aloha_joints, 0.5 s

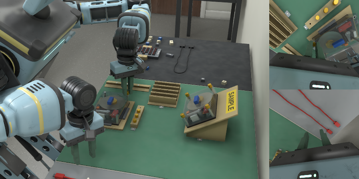R joints 147 72 -111 131 -84 86 98, 390 -317 73, 0 0 -100, -65 -76 0, 39. L joints 127 26 -91 117 -86 89 40, 415 65 66, 0 0 -100, -77 -64 0, 11. Torso joints 321. Base. Camera 715 -1060 765, -20 83 -51, 97 23 0
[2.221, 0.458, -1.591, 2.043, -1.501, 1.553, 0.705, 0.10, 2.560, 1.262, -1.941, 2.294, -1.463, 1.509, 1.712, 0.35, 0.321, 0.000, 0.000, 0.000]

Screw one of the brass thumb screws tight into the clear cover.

[2.197, 0.458, -1.571, 2.044, -1.516, 1.571, -0.425, 0.00, 2.558, 1.261, -1.943, 2.294, -1.464, 1.508, 1.712, 0.35, 0.321, 0.000, 0.000, 0.000]
